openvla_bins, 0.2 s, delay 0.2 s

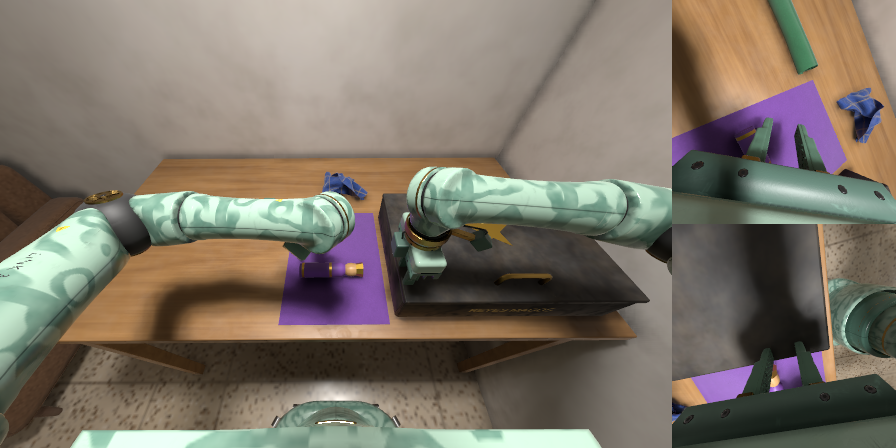R 146 97 463, 1 64 77, 0 77 -64, 31. L -73 27 522, -26 14 95, 60 -75 28, 32. Base. Head 0 50. Camera 529, 0 -64 -77

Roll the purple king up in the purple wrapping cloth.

135 118 123 128 128 127 74 129 116 135 140 129 145 73 128 128 128 128 128
